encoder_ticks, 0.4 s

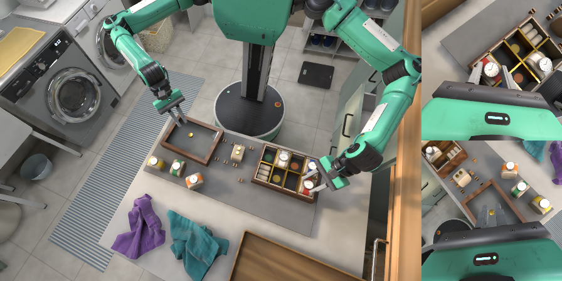R joints 79 47 -80 107 -98 57 2, 628 -111 197, 32 51 -80, 85 -53 0, 18. L joints 46 64 -49 87 -87 60 -38, 661 425 87, 38 -43 -82, -75 -66 -1, 43. Torso joints 594. Camera 945 240 884, -36 -27 -89, -39 91 -12
2943,2579,1140,3269,930,2693,2068,18,2577,2771,1487,3034,1052,2731,1615,43,594

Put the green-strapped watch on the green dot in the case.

2927,2533,1138,3175,933,2676,2023,53,2613,2802,1504,3080,1059,2774,1667,43,594
